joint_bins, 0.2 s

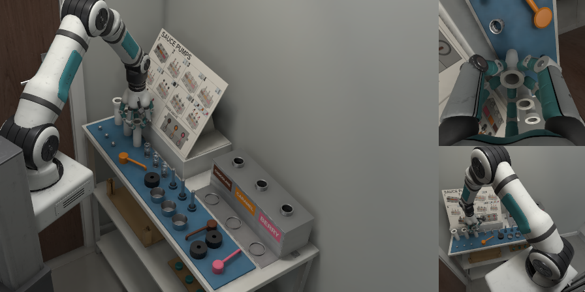R joints -14 46 96 0 39 -71, 609 136 117, 0 0 -100, 9 100 0, 39, tips 0 -27 147, 26 -8 147, 17 23 147, -16 22 147, -26 -8 147. Torso joints 735. Base. Camera -564 -906 1330, 66 39 -64, 57 -82 9

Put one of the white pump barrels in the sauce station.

128 128 128 128 128 128 56 128 126 127 124 129 126 125 125 126 131 125 126 132 129 126 128 128 128 128
